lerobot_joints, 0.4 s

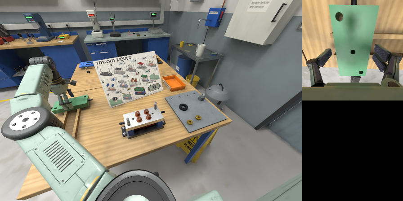R joints -46 99 87 40 87 99 93, 849 302 52, 0 1 -100, -100 -4 0, 110. Torso joints 621. Base. Camera 234 -27 496, 69 -24 -68, -33 -94 0
{"j1.pos": -45.9, "j2.pos": 99.2, "j3.pos": 86.9, "j4.pos": 39.8, "j5.pos": 86.9, "j6.pos": 98.9, "j7.pos": 93.4, "grip.pos": 92, "t1.pos": 620.6, "forward.pos": 0.0, "left.pos": 0.0, "turn_left.pos": 0.0}

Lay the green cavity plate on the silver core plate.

{"j1.pos": -47.2, "j2.pos": 98.0, "j3.pos": 87.0, "j4.pos": 42.3, "j5.pos": 87.1, "j6.pos": 97.4, "j7.pos": 92.2, "grip.pos": 65, "t1.pos": 620.7, "forward.pos": -0.1, "left.pos": -0.2, "turn_left.pos": 0.0}
